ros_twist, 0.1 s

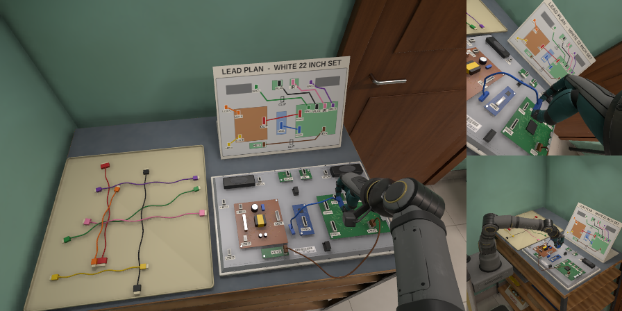R 419 -271 1026, -1 0 -100, 100 0 -1, 13, tips 14 21 104, 13 55 105, 6 38 52. Base. Camera 160 14 1601, 58 -7 -81, -12 -99 0

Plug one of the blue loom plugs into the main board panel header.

twist: {linear: {x: -0.012, y: -0.026, z: -0.084}, angular: {x: 0.62, y: 0.02, z: 0.00}}
gripper: {position: 0.000}
thumb: {thumb_x: 0.000, thumb_y: 0.000, thumb_z: 0.000}
index: {index_x: 0.000, index_y: 0.000, index_z: 0.000}
middle: {middle_x: 0.000, middle_y: 0.000, middle_z: 0.000}
cmd_vel: {linear: {x: 0.000, y: 0.000}, angular: {z: 0.00}}
